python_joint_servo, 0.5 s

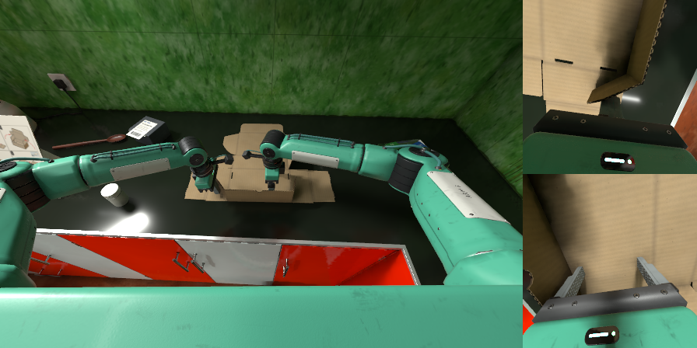R joints 68 20 -89 87 69 -82 -20, 581 -41 15, 0 0 -100, 100 -4 0, 100. L joints 68 43 -90 104 75 -70 -31, 538 164 30, -1 -17 -99, -100 3 0, 0. Torso joints 709. Base. Head 0 52. Camera 128 1 653, 62 0 -79, -1 -100 0
right.servo_j([1.180, 0.358, -1.558, 1.515, 1.206, -1.431, -0.351])
right.gripper.move(0.100)
left.servo_j([1.187, 0.757, -1.579, 1.811, 1.317, -1.230, -0.535])
left.gripper.move(0.000)
torso.move(0.709)
base.move(0.000, 0.000, 0.000)
head.move(-0.005, 0.905)

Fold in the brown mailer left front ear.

right.servo_j([1.170, 0.356, -1.566, 1.508, 1.190, -1.415, -0.350])
left.servo_j([1.192, 0.600, -1.584, 1.768, 1.282, -1.257, -0.417])
